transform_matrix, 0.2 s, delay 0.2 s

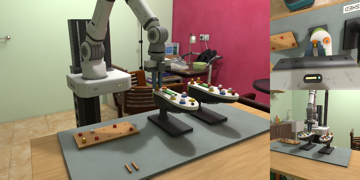R 521 125 183, -1 0 -100, 19 98 0, 15. Base. Camera 1236 -423 445, -82 49 -30, 52 85 -2
matrix: -0.983 0.185 -0.010 0.521 0.185 0.983 0.005 0.125 0.011 0.003 -1.000 0.183; gripper: 0.015
base: 0.000 0.000 0.000

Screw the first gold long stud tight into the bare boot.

matrix: -0.492 0.871 -0.014 0.521 0.871 0.492 0.004 0.125 0.010 -0.010 -1.000 0.183; gripper: 0.001
